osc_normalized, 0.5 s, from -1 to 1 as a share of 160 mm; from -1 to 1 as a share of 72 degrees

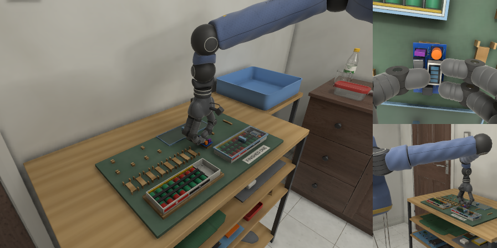R 760 -241 40, -1 0 -100, -1 100 0, 10, tips 0 -17 159, 15 15 160, -15 16 160. Base. Camera 288 308 520, 61 -61 -50, -70 -71 1

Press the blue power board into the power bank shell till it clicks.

[-0.441, 0.419, 0.161, 0.046, 0.032, -0.032, 1.00, 0.000, 0.000, 0.000, 0.000, 0.000, 0.000, 0.000, 0.000, 0.000, 0.000, 0.000, 0.000]
